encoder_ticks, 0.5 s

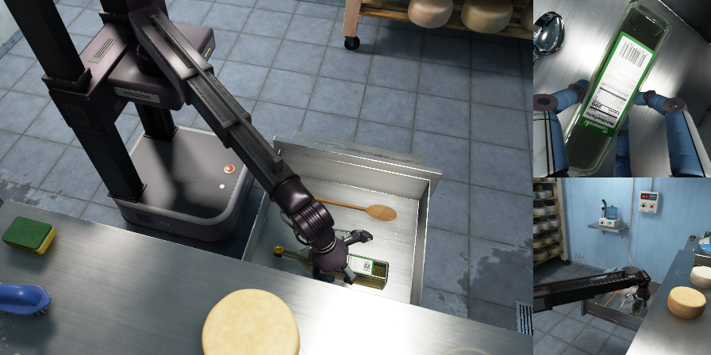R joints 41 182 182 14 -75 47, 745 -520 36, 35 1 -94, 1 -100 -1, 54, tips 0 -58 146, 19 13 144, -20 13 144. Torso joints 485. Camera 704 -967 1040, -18 55 -81, 96 28 -2
2510,182,182,2209,1194,2584,54,0,-58,146,19,13,144,-20,13,144,485

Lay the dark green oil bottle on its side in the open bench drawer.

2506,180,180,2202,1196,2589,54,0,-59,146,20,13,144,-20,14,144,482
